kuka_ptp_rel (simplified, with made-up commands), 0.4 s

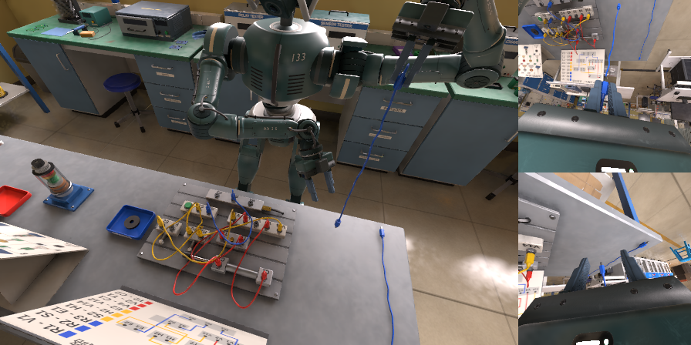R joints 77 -9 -98 99 38 -71 72, 360 219 104, 46 45 -77, -71 71 -1, 56. L joints 134 74 -75 116 110 -98 31, 360 288 493, 62 -23 -76, 35 94 0, 13. Torso joints 387. Base. Camera 860 141 710, -65 -17 -74, -27 96 1

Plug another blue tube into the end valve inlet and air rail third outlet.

L: GRIP(0.4)
